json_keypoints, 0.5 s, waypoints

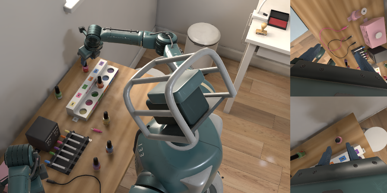R 576 -453 95, 30 -11 -95, -33 -94 0, 46. L 388 228 244, -1 -1 -100, 71 -70 0, 110. Base. Camera -20 518 1234, 19 -60 -78, -94 -35 5
{"right": {"points": [540.1, -440.0, 208.3, 587.0, -422.0, 94.5, 565.0, -484.3, 94.7]}, "left": {"points": [388.8, 228.2, 364.4, 434.5, 182.1, 244.4, 341.6, 273.1, 244.5]}, "base": [0.0, 0.0, 0.000]}

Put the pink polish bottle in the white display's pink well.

{"right": {"points": [564.8, -448.2, 177.0, 605.4, -438.3, 62.0, 589.5, -483.3, 62.4]}, "left": {"points": [389.3, 228.1, 364.2, 434.9, 182.0, 244.1, 342.1, 273.0, 244.2]}}
